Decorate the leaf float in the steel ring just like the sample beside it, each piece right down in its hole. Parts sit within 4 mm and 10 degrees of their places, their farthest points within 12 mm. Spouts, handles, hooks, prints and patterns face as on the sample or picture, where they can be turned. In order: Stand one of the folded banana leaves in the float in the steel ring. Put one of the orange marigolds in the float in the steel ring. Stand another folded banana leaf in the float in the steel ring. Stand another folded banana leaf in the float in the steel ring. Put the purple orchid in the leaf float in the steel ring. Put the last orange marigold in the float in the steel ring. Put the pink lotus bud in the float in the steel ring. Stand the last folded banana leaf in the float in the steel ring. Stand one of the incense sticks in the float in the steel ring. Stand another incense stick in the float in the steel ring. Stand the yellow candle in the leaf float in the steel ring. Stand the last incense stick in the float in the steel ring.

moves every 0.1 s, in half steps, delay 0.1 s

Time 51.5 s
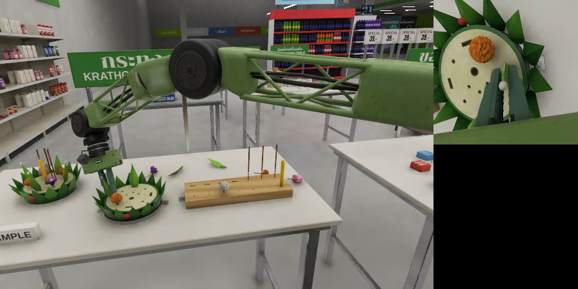C521 R417614423526588462404522485017e496514399

hold
hold
hold
R497486503
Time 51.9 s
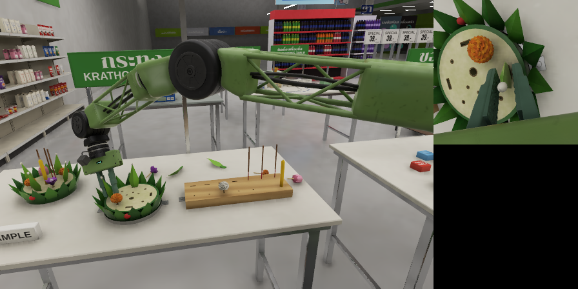C521 R417614422526589462404522485020e496514399

R494472507
R490456510
R485442513
R484424517502500500500
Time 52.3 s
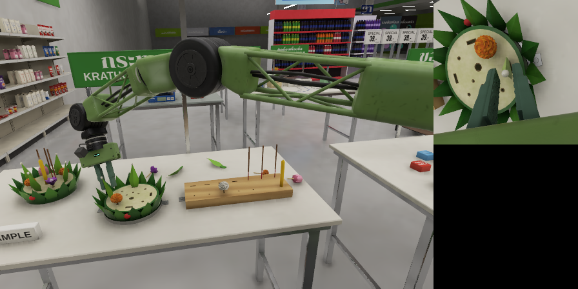C521 R415605425526589462404522485020e496513399

R489416522506500501500
R507428534516502502500
R527450543526506504518
R538468548532506505500
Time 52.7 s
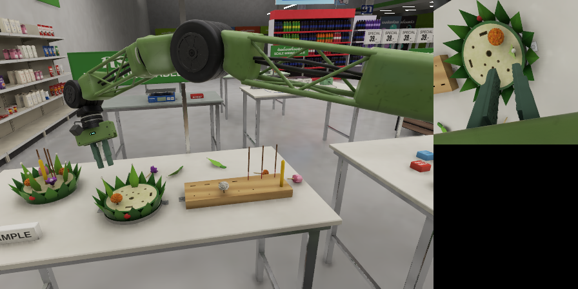C521 R416590432524593472403522490020e499497399

R542482550536506504500
R542496550536506504500
R546498551536506504500
R548502552536506504500
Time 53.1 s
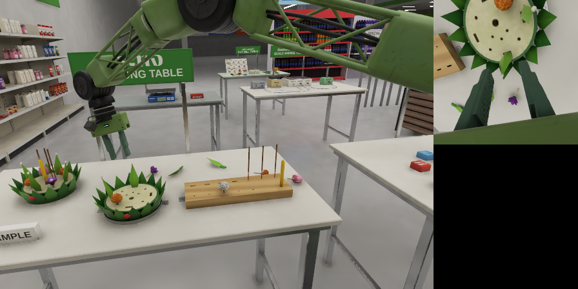C521 R426587443520598496402520500038e505475397

R546508551536506504500
R546512549536506504500
R548514550536508504500
R548518552536508504500
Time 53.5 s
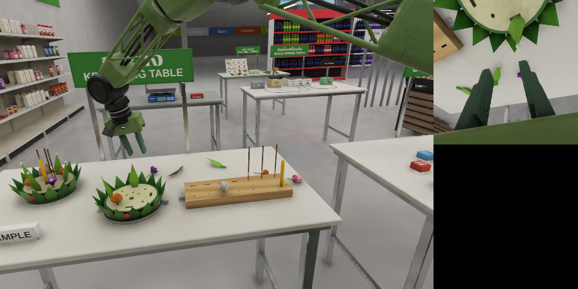C521 R436590454517596521402516510038e510464395

R550522552536506502500
R550524552536506502500
R550528552536508504500
R549534554536508504500
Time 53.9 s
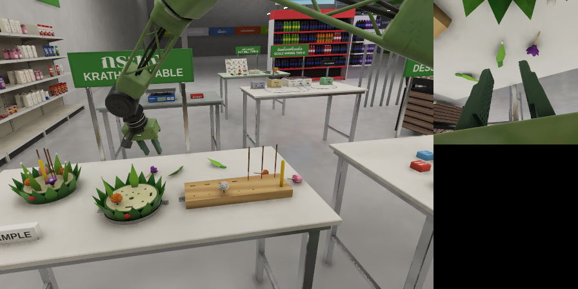C521 R447595465517588545402509519038e512461396

R549540554536506504500
R546548551532506503500
R540554548528506502500
R529556537520504501500
